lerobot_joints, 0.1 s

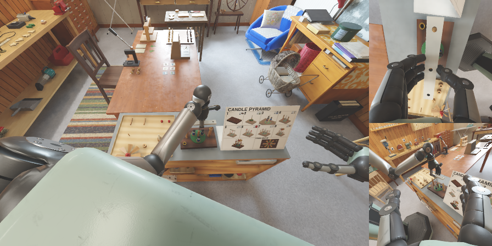R joints -29 68 32 116 -55 45 144, 426 -283 445, 25 93 -27, 94 -30 -14, 126, tips 0 -75 145, 23 74 147, 0 74 147, -23 74 147. L joints 18 -5 -14 96 1 -109 39, 556 103 202, 9 -4 -100, -90 -43 -6, 20, tips 0 20 144, 23 -18 146, 0 -17 147, -23 -17 146. Torso joints 871. Base. Head 22 56. Camera 120 24 835, 52 21 -83, 38 -93 0
{"right_j1.pos": -28.6, "right_j2.pos": 68.0, "right_j3.pos": 32.3, "right_j4.pos": 116.2, "right_j5.pos": -54.6, "right_j6.pos": 45.3, "right_j7.pos": 143.9, "right_grip.pos": 100, "right_thumb_x.pos": 0.0, "right_thumb_y.pos": -75.3, "right_thumb_z.pos": 145.1, "right_index_x.pos": 23.0, "right_index_y.pos": 73.6, "right_index_z.pos": 146.7, "right_middle_x.pos": 0.0, "right_middle_y.pos": 73.6, "right_middle_z.pos": 146.7, "right_ring_x.pos": -23.0, "right_ring_y.pos": 73.6, "right_ring_z.pos": 146.7, "left_j1.pos": 17.7, "left_j2.pos": -5.0, "left_j3.pos": -13.9, "left_j4.pos": 95.9, "left_j5.pos": 1.5, "left_j6.pos": -108.7, "left_j7.pos": 38.7, "left_grip.pos": 16, "left_thumb_x.pos": 0.0, "left_thumb_y.pos": 20.2, "left_thumb_z.pos": 144.4, "left_index_x.pos": 23.0, "left_index_y.pos": -17.6, "left_index_z.pos": 146.4, "left_middle_x.pos": 0.0, "left_middle_y.pos": -17.4, "left_middle_z.pos": 146.6, "left_ring_x.pos": -23.0, "left_ring_y.pos": -17.4, "left_ring_z.pos": 146.3, "t1.pos": 870.5, "forward.pos": 0.0, "left.pos": 0.0, "turn_left.pos": 0.0, "pan.pos": 22.0, "tilt.pos": 55.9}

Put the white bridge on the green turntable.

{"right_j1.pos": -28.6, "right_j2.pos": 68.0, "right_j3.pos": 32.3, "right_j4.pos": 116.2, "right_j5.pos": -54.6, "right_j6.pos": 45.3, "right_j7.pos": 143.9, "right_grip.pos": 100, "right_thumb_x.pos": 0.0, "right_thumb_y.pos": -75.3, "right_thumb_z.pos": 145.1, "right_index_x.pos": 23.0, "right_index_y.pos": 73.6, "right_index_z.pos": 146.8, "right_middle_x.pos": 0.0, "right_middle_y.pos": 73.6, "right_middle_z.pos": 146.8, "right_ring_x.pos": -23.0, "right_ring_y.pos": 73.6, "right_ring_z.pos": 146.8, "left_j1.pos": 17.6, "left_j2.pos": -5.0, "left_j3.pos": -13.9, "left_j4.pos": 95.4, "left_j5.pos": 1.5, "left_j6.pos": -108.1, "left_j7.pos": 38.7, "left_grip.pos": 4, "left_thumb_x.pos": 0.0, "left_thumb_y.pos": -4.9, "left_thumb_z.pos": 133.3, "left_index_x.pos": 23.0, "left_index_y.pos": -3.8, "left_index_z.pos": 141.5, "left_middle_x.pos": 0.0, "left_middle_y.pos": -2.7, "left_middle_z.pos": 140.9, "left_ring_x.pos": -23.0, "left_ring_y.pos": -3.5, "left_ring_z.pos": 141.3, "t1.pos": 870.5, "forward.pos": 0.0, "left.pos": 0.0, "turn_left.pos": 0.0, "pan.pos": 21.9, "tilt.pos": 55.7}
